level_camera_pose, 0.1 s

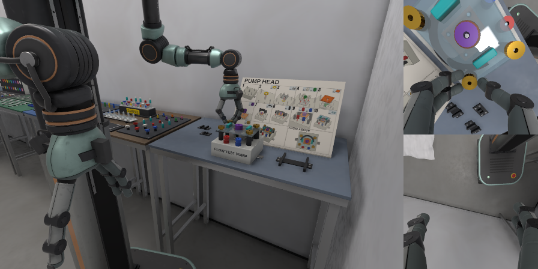R -172 237 270, 0 100 0, 23 0 97, 126, tips 0 -75 146, 12 74 147, -12 74 147. L 110 254 841, 0 100 0, -95 0 -30, 21, tips 0 19 144, 12 -18 147, -12 -19 146. Base. Camera 374, -1 35 94, 100 2 0
R457559318500600500523500597126t500500500i500500500m500500500 L528563460500600500405500470021t500500500i500500500m500500500 B500500500

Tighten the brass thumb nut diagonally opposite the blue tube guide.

L528564460500600500422500437014t500497501i500505500m500502501
